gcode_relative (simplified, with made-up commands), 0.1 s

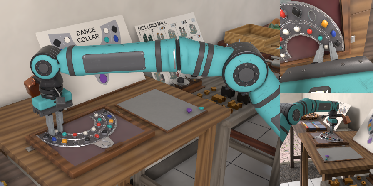R 930 366 857, 0 0 -100, 34 94 0, 19. Camera 255 1126 1450, 40 -81 -43, -89 -45 1

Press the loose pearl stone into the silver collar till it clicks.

G91 G1 X0.4 Y0.2 Z1.0 A0.0 B0.0 C0.0 S26.9
